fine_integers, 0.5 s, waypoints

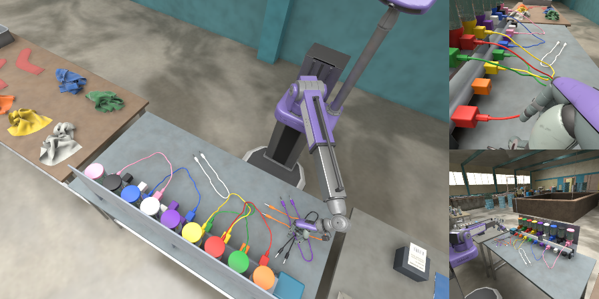R 720 285 149, 56 -6 -83, -20 -98 -6, 9, tips 15 28 122, 15 67 123, 7 36 87, -8 32 78, -18 32 70. Base. Camera 1183 124 1309, -50 -26 -83, -54 84 6
72003,28481,14867,-29832,3328,-9259,898,1502,2789,12184,1502,6735,12284,659,3639,8663,-823,3172,7815,-1779,3217,7016,0,0,0

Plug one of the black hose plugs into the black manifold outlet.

75136,27676,1320,-29839,3333,-9247,887,1493,2801,12184,1491,6753,12294,659,3647,8679,-822,3157,7759,-1752,3244,7084,4,3,0
